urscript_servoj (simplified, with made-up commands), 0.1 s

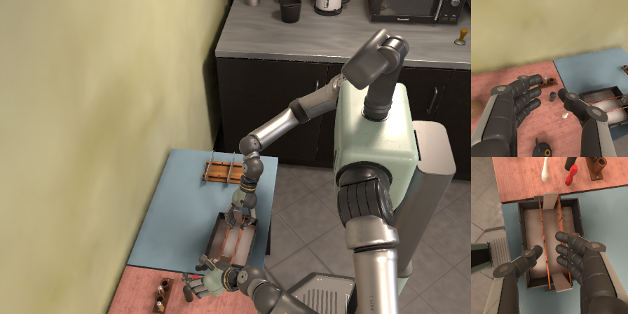R joints 31 33 -58 108 -61 -39 135, 436 -6 942, 19 44 -88, 98 -14 15, 20, tips 0 -20 145, 23 18 147, 0 18 146, -23 18 147. L joints -29 61 11 133 -29 -29 158, 503 301 1111, 77 -27 -57, -34 -94 -1, 26, tips 0 23 145, 23 -21 146, 0 -21 146, -23 -21 146. Torso joints 919. Base. Camera 233 844 2208, 15 -68 -72, -98 -17 -5
right: servoj([0.5428, 0.5717, -1.0094, 1.8879, -1.0681, -0.6740, 2.3515])
right: rq_move(214)
right: set_thumb([0.000, -0.020, 0.145])
right: set_index([0.023, 0.018, 0.147])
right: set_middle([0.000, 0.018, 0.146])
right: set_ring([-0.023, 0.018, 0.147])
left: servoj([-0.4985, 1.0619, 0.1960, 2.3203, -0.5103, -0.5022, 2.7632])
left: rq_move(202)
left: set_thumb([0.000, 0.023, 0.145])
left: set_index([0.023, -0.021, 0.146])
left: set_middle([0.000, -0.021, 0.146])
left: set_ring([-0.023, -0.021, 0.146])
set_torso([0.919])
set_base([0.000, 0.000, 0.0000])

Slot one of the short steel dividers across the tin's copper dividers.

right: servoj([0.5696, 0.6461, -0.9815, 1.9320, -1.1844, -0.6447, 2.4160])
right: rq_move(213)
right: set_thumb([0.000, -0.021, 0.145])
right: set_middle([0.000, 0.017, 0.146])
right: set_ring([-0.023, 0.019, 0.147])
left: servoj([-0.4981, 1.0621, 0.1957, 2.3210, -0.5107, -0.5033, 2.7640])
left: rq_move(201)
left: set_index([0.023, -0.020, 0.146])
set_base([0.000, 0.000, 0.0001])
